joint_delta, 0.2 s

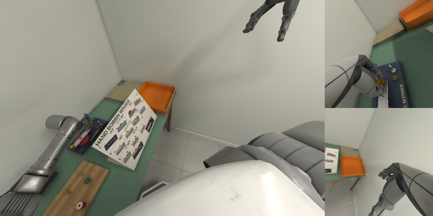R joints -28 91 75 113 101 -98 20, 384 -585 615, 0 0 -100, 100 0 0, 104, tips 9 -10 133, 25 112 135, 7 113 135, -11 113 131. L joints 32 31 -32 82 34 -57 15, 729 249 66, 0 0 -100, -94 33 0, 19, tips 15 -31 134, 26 -66 136, 7 -67 136, -11 -45 63. Torso joints 841. Base. Camera 124 -37 737, 59 -29 -76, -45 -90 0

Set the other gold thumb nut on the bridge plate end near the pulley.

R500500500501500500501500 L500500500499501501499485t500497500i500502500m500500499r500500502 B500500500
